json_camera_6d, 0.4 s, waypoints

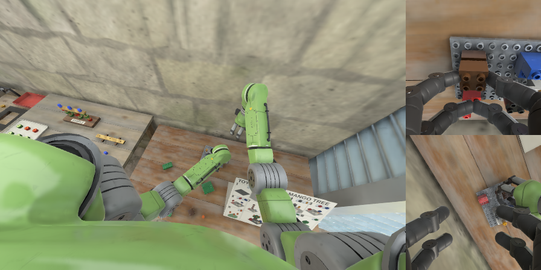R 198 -23 732, 0 53 85, -65 64 -41, 54, tips 19 -35 147, 18 35 147, -18 35 147, -18 -35 146. L 115 149 893, 10 22 97, -95 -27 16, 25, tips 18 20 146, 18 -21 146, -18 -5 141, -18 5 141. Base. Camera 894, 0 -53 -85
{"right": {"position": [0.198, -0.023, 0.732], "rotation": [0.758, 0.554, -0.345, -0.652, 0.640, -0.406], "gripper": 0.054, "thumb": [0.019, -0.035, 0.147], "index": [0.018, 0.035, 0.147], "middle": [-0.018, 0.035, 0.147], "ring": [-0.018, -0.035, 0.146]}, "left": {"position": [0.115, 0.149, 0.893], "rotation": [-0.299, 0.936, -0.184, -0.949, -0.271, 0.163], "gripper": 0.025, "thumb": [0.018, 0.020, 0.146], "index": [0.018, -0.021, 0.146], "middle": [-0.018, -0.005, 0.141], "ring": [-0.018, 0.005, 0.141]}, "base": [0.000, 0.000, 0.000]}

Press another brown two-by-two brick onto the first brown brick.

{"right": {"position": [0.198, -0.023, 0.732], "rotation": [0.758, 0.554, -0.345, -0.652, 0.640, -0.406], "gripper": 0.054, "thumb": [0.019, -0.035, 0.146], "index": [0.018, 0.035, 0.147], "middle": [-0.018, 0.035, 0.147], "ring": [-0.018, -0.035, 0.146]}, "left": {"position": [0.115, 0.154, 0.901], "rotation": [-0.296, 0.939, -0.175, -0.949, -0.268, 0.168], "gripper": 0.010, "thumb": [0.018, -0.008, 0.133], "index": [0.017, 0.018, 0.126], "middle": [-0.018, 0.016, 0.128], "ring": [-0.018, -0.016, 0.128]}, "base": [0.000, 0.000, 0.000]}
